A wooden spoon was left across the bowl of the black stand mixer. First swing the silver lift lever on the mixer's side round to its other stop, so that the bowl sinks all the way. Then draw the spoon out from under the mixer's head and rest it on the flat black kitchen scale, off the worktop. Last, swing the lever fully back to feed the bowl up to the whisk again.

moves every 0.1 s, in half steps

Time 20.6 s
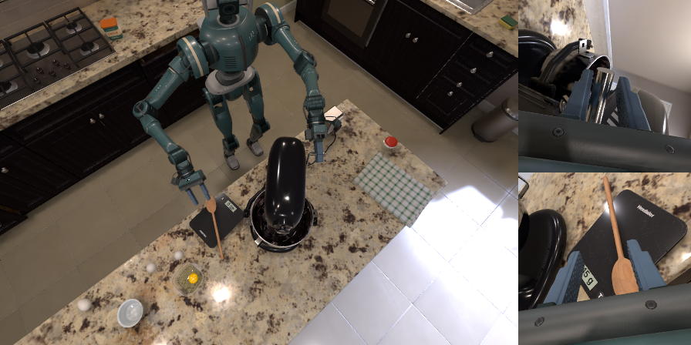C567 R440758325541558430409534475050e372731423 L556709350508541409497409459028e552709472

L499498504500500500522
L500494516
L500488535500500500524
L497478557
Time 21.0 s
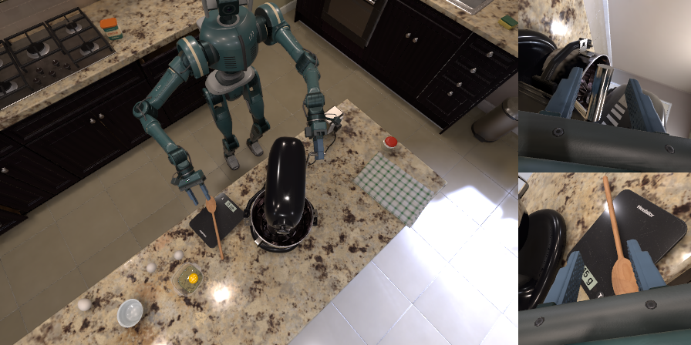C567 R440758325541558430409534475050e372731423 L556708353508541409497409459054e557711474

L495470575e567516546
L494466581e566504550
L493468572e551504545
L496480544
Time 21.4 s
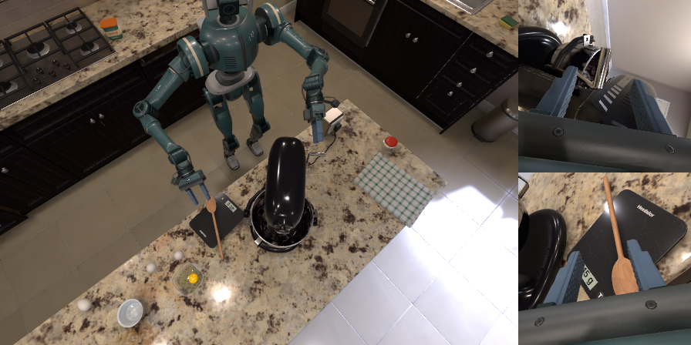C567 R440757325541558430409534475050e372731423 L555701369508540409497409459060e569713484

L498494516
hold
hold
hold
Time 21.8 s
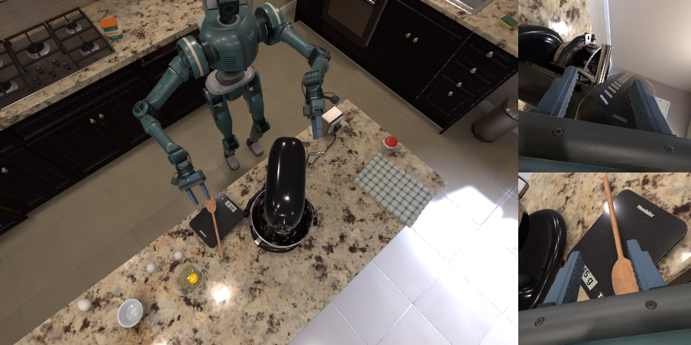C567 R440758325541558430409534475050e372731423 L555701371508541409497409459060e570713485

hold
L499498498
hold
L500498500
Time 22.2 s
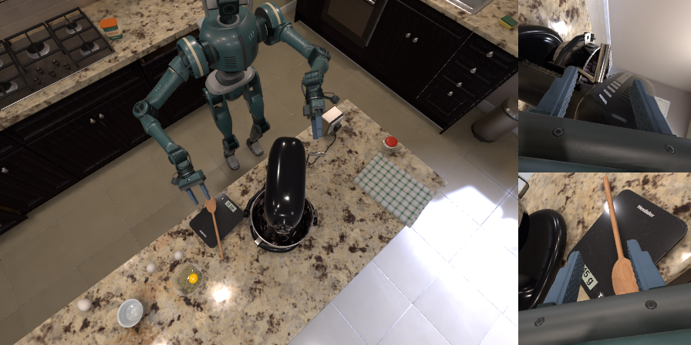C567 R440758325541558430409534475050e372731423 L555701371508541409497409459060e570713485

hold
hold
hold
hold
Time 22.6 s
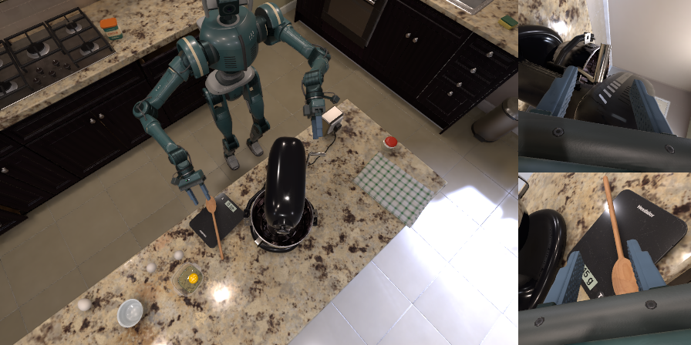C567 R440758325541558430409534475050e372731423 L555700371508541409497409459060e570713485

hold
hold
hold
hold
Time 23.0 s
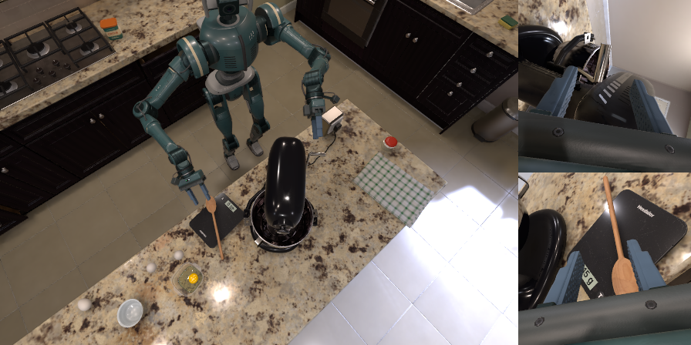C567 R440758325541558430409534475050e372731423 L555700371508541409497409459060e570713485

done
